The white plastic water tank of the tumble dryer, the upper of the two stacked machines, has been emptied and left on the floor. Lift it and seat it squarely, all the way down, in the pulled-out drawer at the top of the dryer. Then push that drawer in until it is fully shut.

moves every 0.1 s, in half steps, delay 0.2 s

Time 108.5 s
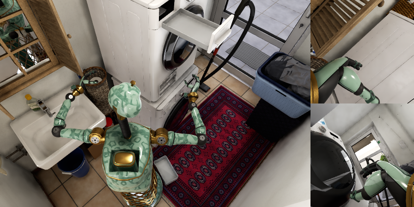C556 R552776483456514589583468546048t513509605i518570606m503570605e568788384 L402764477596490526526492404081t513510603i518411604m503410605e361780395

R512602541467502502500t501511499i500492500m500495500 L563544498484514498500
R514602535466500504500t502526494i500483497m500491498 L564544501483514500500
R515602527466500504500t500498500i500501500m500499500 L566544501482514502500
R516602521466500504500e497486525 L565544503481512504500
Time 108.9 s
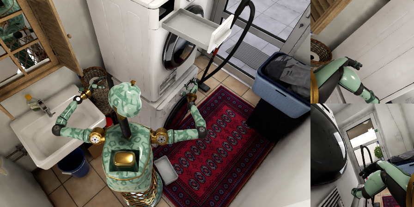C556 R554797489457536583584482551025t514523603i518559605m504563605e568780391 L415774474598490518516479403081t513510603i518411604m503410605e361778397

R512598513466500504500m500504501e496490522 L564544505481510506500
R509596505465500502500i500503500e495488519 L564544505481508506500
R506592496465502502500e495488518 L564544505482506508500
R502588488464502499500 L562544506481504510500
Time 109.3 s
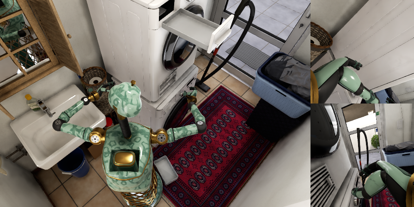C556 R556818489456556570584497554039t513514604i518565605m503565605e566778398 L428783472599496511509465407081t513510603i518411604m503410605e363772403

R496580477465504497500 L562544504481502512500
R492574469465506497500 L561544502482500514500
R486566458465508495500 L560542499484498515500
R481558450465510491500 L561540497483496517500
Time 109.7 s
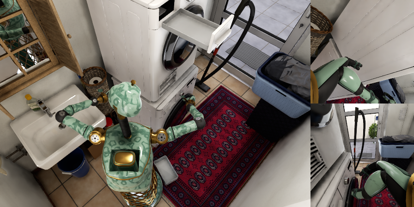C556 R554834481459573555586510551040t513513604i518565605m503565605e565775402 L442792469600504508509453412081t513510603i518411604m503410605e370762414

R474550443468510488500 L562538496483494517500
R473544436470510484500 L560538493485490518500
R471538429471510480500 L560540489487488518500
R471534425474510479500 L561538487488488519500
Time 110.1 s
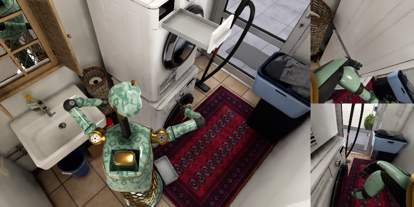C556 R549845466471588538590512541040t513513604i518565605m503565605e565774403 L455801466598516510518443420081t513510603i518411604m503410605e387750424

R473532419477508476500 L560538482488486519500
R476530418478506474500 L561538480491484518500
R481530416480504473500 L559536480493484519500
R486532413483502472500 L557536479494482517500
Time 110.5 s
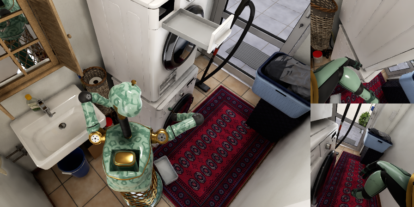C556 R542851447491597522594501534040t513513604i518565605m503565605e562773409 L469809461594530518533440427081t513510603i518411604m503410605e411742429

R493534418482500474500 L552532481494482515500e557488479
R498536426485498477500 L542526486498486512500e541490477
R503530448489496483500 L529520492498490510500e512492485
R503520469493496489500 L519512496498494506500e489492494
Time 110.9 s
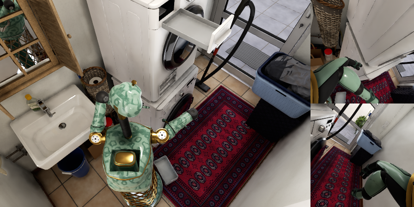C556 R540858427512599510592486536040t513513604i518565605m503565605e555781421 L479816456587540528548442434081t513510603i518411604m503410605e433741425

R505512487 L510508502
hold
hold
hold
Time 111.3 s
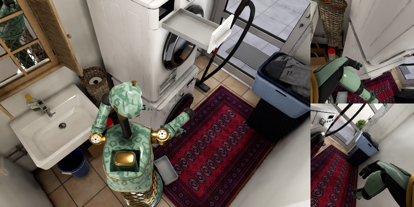C556 R540860422516598508590482538040t513513604i518565605m503565605e552786424 L481818454586541530550442436081t513510603i518411604m503410605e437742423

hold
R509508505 L504506506
R509514505e478528519 L504512506e462496505
R509520505e480536518 L503518508e463504503
R509526504e480542518 L503524508e461510502
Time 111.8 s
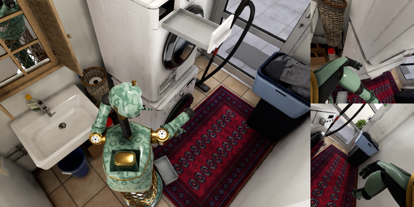C556 R540861422516598508591482538040t513513604i518565605m503565605e552787424 L481818454586541530550442436081t513510603i518411604m503410605e437743424

R509532504e478548519 L503530508e460516504
R507540505e478554519 L503536508e460522504
R507544505e478560519 L503542508e461528507
R509550505e478562519 L503548508e464534510
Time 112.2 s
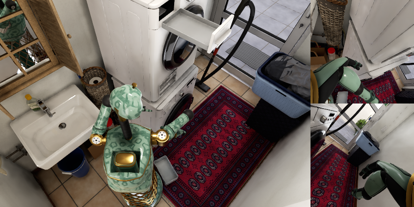C556 R540866422516598508591482538040t513513604i518565605m503565605e552793424 L481824454586541530550442436081t513510603i518411604m503410605e437749423

R509556505e475566520 L504552506e467538513
R507550503e478562519 L504546506e464532510
R506544502e478558517 L504542506e463530507
R507542503e481556516 L504542506e464528505
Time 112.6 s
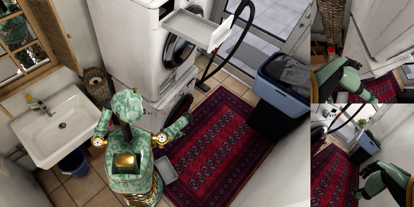C556 R540877422516598508591482538040t513513604i518565605m503565605e552803425 L481834454586542530550442436081t513510603i518411604m503410605e437759425

R507544505e481556516 L504542506e466528504
R507544505e481556516 L503542508e466528504
R507542503e481554516 L503540508e464528504
R507544503e481554516 L504542506e464530504
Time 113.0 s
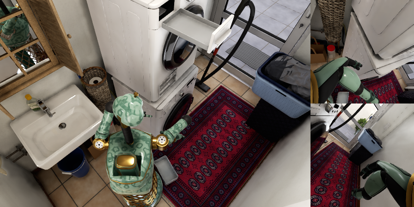C556 R540885422516598508591482538040t513513604i518565605m503565605e552812425 L481843454586541530550442436081t513510603i518411604m503410605e437767425

R507546505e481558516 L504544506e466532506
R507544505e482556514 L504542506e466530504
R507542503e482554514 L504540506e465528502
R507546503e482556514 L504544506e466530504
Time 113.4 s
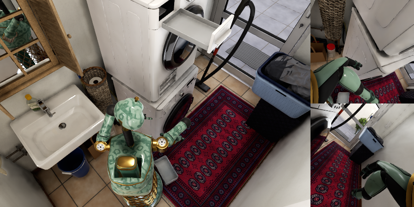C556 R540894422516598508591482538040t513513604i518565605m503565605e551821425 L481852454586542530550442436081t513510603i518411604m503410605e437776425

R505546504e482556514 L504544506e466530504
R505546504e481556516 L502546505e467532507
R507546503e482554514 L502544505e467532507
R507544503e482554514 L504542506e468530505
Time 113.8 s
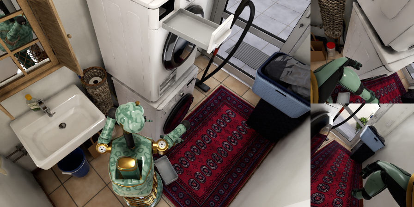C556 R540903422516598508591482538040t513513604i518565605m503565605e551831425 L481861454586542530550442436081t513510603i518411604m503410605e437785425

R506544502e484554515 L504540506e467530502
R505544504e484554513 L504540506e467530502
R505544504e484552513 L504542506e469530503
R506546502e484554515 L504544506e470532506
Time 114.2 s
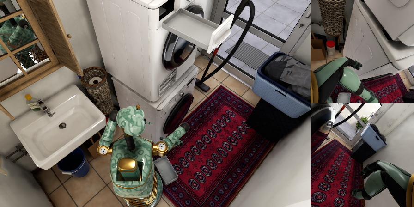C556 R540912422516598508591482538040t513513604i518565605m503565605e551840425 L481870454586542530550442436081t513510603i518411604m503410605e437794425

R506546502e484554515 L502544505e470532506
R505544504e484552513 L502542505e468530505
R505542504e484550513 L505540504e469528503
R506542502e485548511 L505540504e470528501
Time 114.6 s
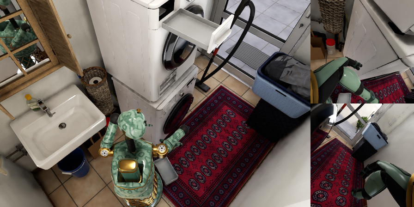C556 R540921422516598508591482538040t513513604i518565605m503565605e551849425 L481879454586542530550442436081t513510603i518411604m503410605e437803425

R506544502e485550511 L502542505e471530504
R506544502e485550511 L502542505e470530506
R505542504e484548513 L505540504e469528503
R505544504e484550513 L505542504e471532504
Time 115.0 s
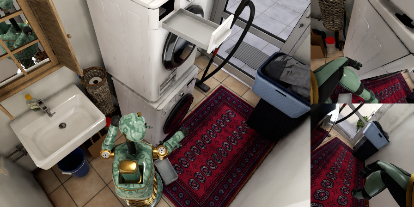C556 R540930422516598508591482538040t513513604i518565605m503565605e551857425 L481887454586542530550442436081t513510603i518411604m503410605e437811425

R506542502e487550512 L502542505e470530501
R506544502e488550510 L502542505e470532501
R506548502e487552512 L505544504e471534504
R506550502e485554511 L505546504e472536506
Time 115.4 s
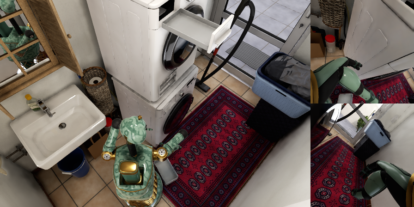C556 R540938422516598508591482538040t513513604i518565605m503565605e551866425 L481896454586542530550442436081t513510603i518411604m503410605e436820425

R504546501e485552511 L502544505e473532505
R503542503e487548512 L502540505e471530502
R505544504e487548512 L503544503e473532503
R506546502e488550510 L503546503e473534503
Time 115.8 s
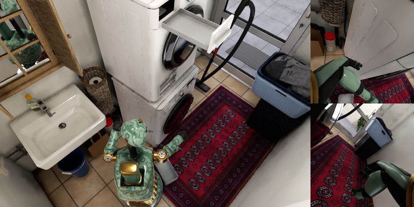C556 R540948422516598508591482538040t513513604i518565605m503565605e551876425 L481905454586542530550442436081t513510603i518411604m503410605e436829425

R504544501e490548509 L503542503e472530500
R504536501e490542509 L503534503e469524497
R506530502e490536509 L503528503e469520497
R506524502e490528509 L504522506e470512499
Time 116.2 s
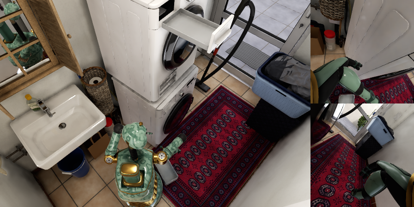C556 R540956422516598508591482538040t513513604i518565605m503565605e551884425 L481914454586542530550442436081t513510603i518411604m503410605e436838424

R504518501e488520510 L504514506e473506503
L503508503e473498503
hold
hold
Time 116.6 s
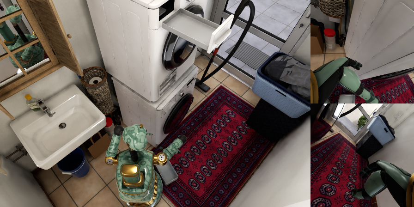C556 R540960422516598508591482538040t513513604i518565605m503565605e551888425 L481917454586542530551442436081t513510603i518411604m503410605e435841423

hold
R505510504 L505508504
R505516504e488516510 L505514504e474504505
R506524502e490526509 L502522505e473512503
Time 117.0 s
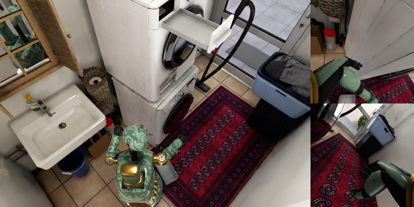C556 R540960422516598508591482538040t513513604i518565605m503565605e551888425 L481918454586542530550442436081t513510603i518411604m503410605e436841424

R506532502e490534509 L502530505e472518500
R504538501e488542510 L503536503e472526500
R504546501e488548510 L503544503e473534505
R504554501e485554511 L503552503e477540510
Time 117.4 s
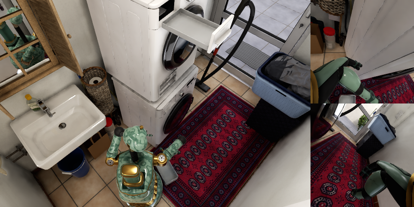C556 R540966422516598508591482538040t513513604i518565605m503565605e551894425 L481924454586542530551442436081t513510603i518411604m503410605e436847424

R504556501e485554511 L503554503e479540511
R504548501e488548510 L503546503e476536506
R504544501e490544509 L503542503e476532502
R504544501e491544507 L503542503e476532502
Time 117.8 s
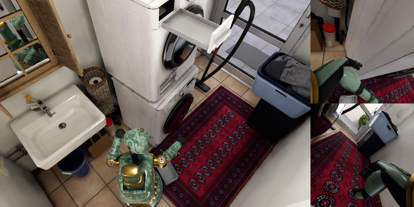C556 R540977422516598508591482538040t513513604i518565605m503565605e550904426 L481934454586542530551442436081t513510603i518411604m503410605e436857425

R504546501e491546507 L503544503e475534503
R504546501e490546509 L503544503e475534503
R503548503e490546509 L503546503e477536504
R504546501e491544507 L503544503e478534502
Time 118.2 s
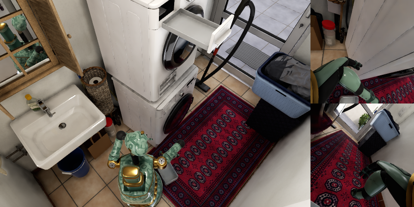C556 R540986422516598508591482538040t513513604i518565605m503565605e550913426 L481943454586542530551442436081t513510603i518411604m503410605e436866425

R502542501e493542508 L503540503e477530500
R502544501e491544507 L503542503e478532502
R504546501e491544507 L501542503e478534502
R503544503e493540508 L501542503e476532502
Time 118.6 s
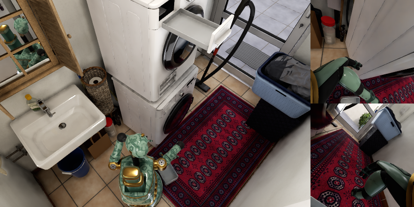C556 R540995422516598508591482538040t513513604i518565605m503565605e550923426 L481952454586542530551442436081t513510603i518411604m503410605e436875425

R503544503e493542506 L503544503e478534502
R502546501e493544506 L503546503e480536503
R502548501e491544507 L503546503e480536503
R504546501e491544507 L504544501e480534503
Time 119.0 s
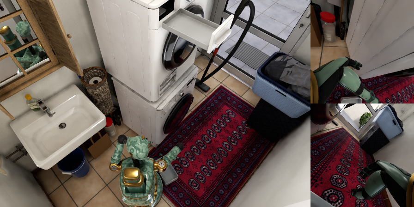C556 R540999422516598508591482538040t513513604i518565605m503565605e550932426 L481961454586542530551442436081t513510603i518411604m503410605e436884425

R504542501e493540506 L502540501e478532500
R502544501e493540506 L501542503e478532500
R502546501e493542506 L503544503e480536503
R502546501e493542506 L503544503e480536503
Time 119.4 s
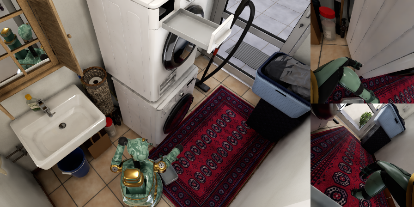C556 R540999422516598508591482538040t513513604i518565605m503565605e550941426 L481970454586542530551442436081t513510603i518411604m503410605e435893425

R502544501e494540504 L502542501e480532501
R502542501e496538505 L502540501e481532499
R504542501e496538505 L503540503e480532501
R504540501e496536505 L503540503e479530499
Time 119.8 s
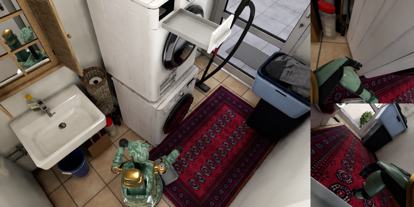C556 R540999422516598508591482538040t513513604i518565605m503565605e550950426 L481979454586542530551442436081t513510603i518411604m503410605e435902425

R502534501e499532504 L502534501e477526493
R502526501e499522504 L502524501e477516493
R501516503e496512505 L503512503e479506499
R502510501 L503506503
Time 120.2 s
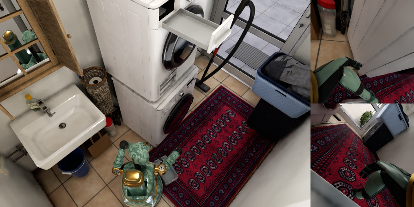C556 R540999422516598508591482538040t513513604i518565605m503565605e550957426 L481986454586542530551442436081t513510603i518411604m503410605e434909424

hold
hold
hold
R501522503497498501500t500506500i500495500m500495500
R500540504
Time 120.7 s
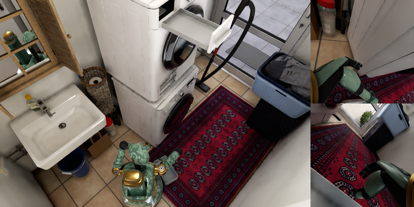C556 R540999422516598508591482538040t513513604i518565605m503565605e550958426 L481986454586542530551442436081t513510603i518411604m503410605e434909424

R499558504i500495500m500495500
R497570503t500504500i500495500m500495500
R497568503499502502500t500504500i500495500m500495500
R499558502t500504500i500495500m500495500
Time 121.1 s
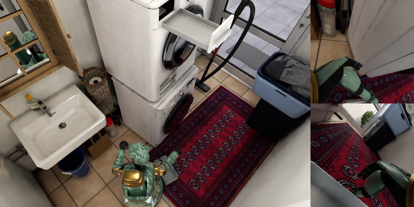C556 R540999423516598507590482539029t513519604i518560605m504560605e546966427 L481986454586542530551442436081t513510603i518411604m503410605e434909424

R500546500t500504500i500495500m500495500
R500532500t500504500i500495500m500495500
R500518500t500504500i500495500m500495500
Rt500504500i500495500m500495500
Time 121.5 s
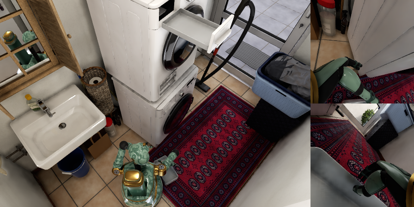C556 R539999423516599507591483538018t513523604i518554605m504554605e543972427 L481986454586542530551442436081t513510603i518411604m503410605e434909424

Rt500504500i500494500m500495500
Rt500504500i500494500m500495500
Rt499505500i500494500m500495500
Rt499505500i500495500m500495500
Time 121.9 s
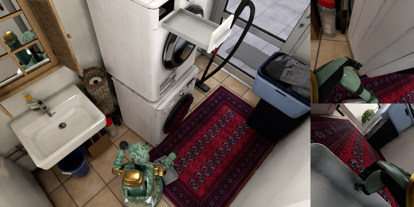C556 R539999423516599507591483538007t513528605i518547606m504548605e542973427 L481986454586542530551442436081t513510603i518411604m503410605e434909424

hold
Rt501507497i499494497m500498498
Rt502516493i499490495m500495496
Rt503521490i499487493m500493495
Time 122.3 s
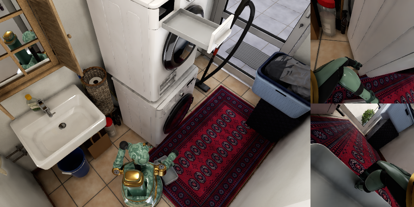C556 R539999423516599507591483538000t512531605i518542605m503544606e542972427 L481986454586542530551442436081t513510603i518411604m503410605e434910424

Ri499487494
Rm501493497
R501506503i501486494
R503508503t504519492
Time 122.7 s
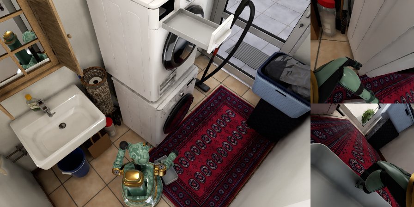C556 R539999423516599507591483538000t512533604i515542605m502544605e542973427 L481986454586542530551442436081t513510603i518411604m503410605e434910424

hold
R502508501
hold
hold
R505502504
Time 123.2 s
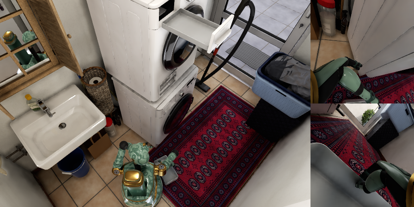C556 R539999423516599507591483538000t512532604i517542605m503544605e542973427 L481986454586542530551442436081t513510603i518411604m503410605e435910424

R514496508
R530492516
R544492525
R558494533
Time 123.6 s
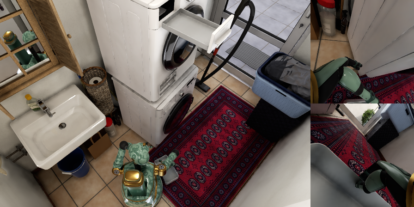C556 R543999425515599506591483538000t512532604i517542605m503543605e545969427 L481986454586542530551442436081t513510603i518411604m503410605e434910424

R568500536
R569504539
R569504539
R571504540e525470480
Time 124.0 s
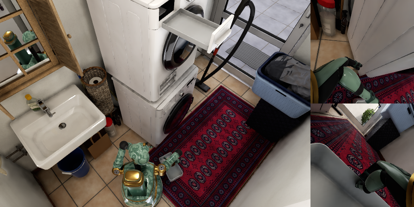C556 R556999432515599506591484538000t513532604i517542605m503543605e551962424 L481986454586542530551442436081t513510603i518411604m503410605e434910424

R571506540
R571506540
R571506540501500498500
R571506540
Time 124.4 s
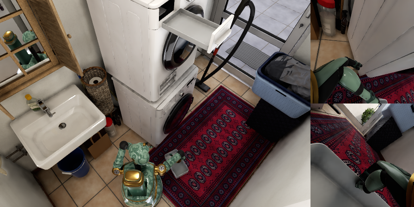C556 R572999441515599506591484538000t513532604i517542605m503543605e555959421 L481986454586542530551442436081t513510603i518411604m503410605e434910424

R571508540
R563514537
R551518530
R535518522
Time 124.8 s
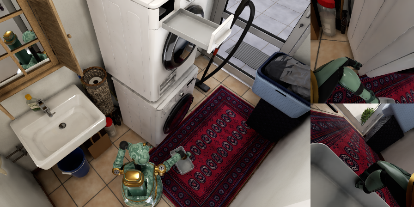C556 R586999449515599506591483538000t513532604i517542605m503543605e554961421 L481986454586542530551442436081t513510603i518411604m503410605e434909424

R518516513
R511512506
R505510504
hold
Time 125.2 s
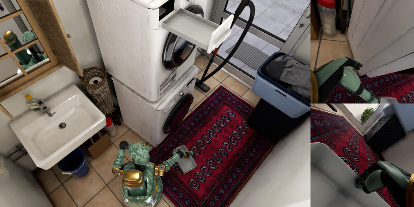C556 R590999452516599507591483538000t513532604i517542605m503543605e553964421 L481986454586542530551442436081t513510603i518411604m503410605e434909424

hold
Rt501515494i500490496m500495497
Rt500505498i500497499m500498499
Rt500499500i500501500m500501500
Rt500498500i499502500m500502500
Rt500497500i499503500m500503500
Rt500496500i500504500m500504500
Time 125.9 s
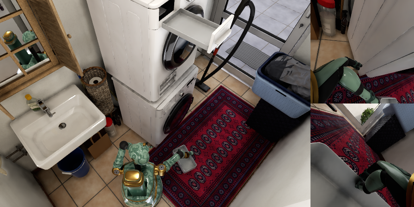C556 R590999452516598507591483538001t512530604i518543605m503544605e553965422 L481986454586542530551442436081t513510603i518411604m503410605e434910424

Rt500488500i499515500m500513500
Rt500484500i500520500m500518500
Rt500488500m500515500
hold
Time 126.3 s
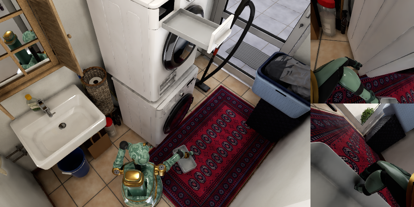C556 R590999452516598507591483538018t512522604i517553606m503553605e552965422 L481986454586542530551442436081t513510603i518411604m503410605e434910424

hold
hold
hold
hold
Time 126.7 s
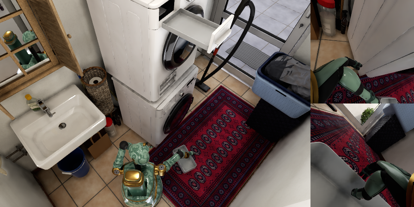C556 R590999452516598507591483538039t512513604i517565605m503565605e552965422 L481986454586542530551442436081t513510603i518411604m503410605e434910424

hold
R505504504
R505494504
R503472503
R496454499499500497500
R480450490501498492500
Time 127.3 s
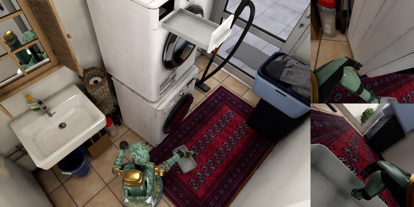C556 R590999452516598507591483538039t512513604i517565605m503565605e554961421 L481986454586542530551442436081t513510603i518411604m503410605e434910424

R460454481505498487500
R438464472509496482500
R424476465510496478500e500482500
R418490462511496476500e485510518
